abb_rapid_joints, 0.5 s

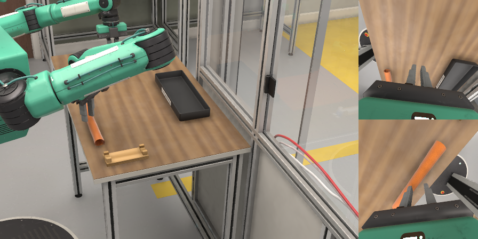R joints 110 19 -114 131 -87 66 -14, 362 -37 852, 1 -1 -100, -86 -51 0, 31. L joints 75 42 -62 99 91 -102 130, 592 193 935, -6 -20 -98, 97 -26 0, 13. Torso joints 535. Base. Camera -251 -1500 1826, 48 70 -53, 83 -56 2
T_ROB_R: MoveAbsJ [109.5,19.3,-113.9,130.6,-87.1,65.7,-13.7], vmax, fine, tool0;
T_ROB_R: g_MoveTo 30.9;
T_ROB_L: MoveAbsJ [74.6,41.6,-61.7,98.9,90.5,-101.6,130.5], vmax, fine, tool0;
T_ROB_L: g_MoveTo 12.7;
Set_torso [535.2];
Set_base [0.0,0.0,0.0];

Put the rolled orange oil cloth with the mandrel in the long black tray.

T_ROB_R: MoveAbsJ [109.1,19.6,-114.6,129.7,-87.5,65.5,-14.9], vmax, fine, tool0;
Set_base [-0.1,-0.1,0.0];
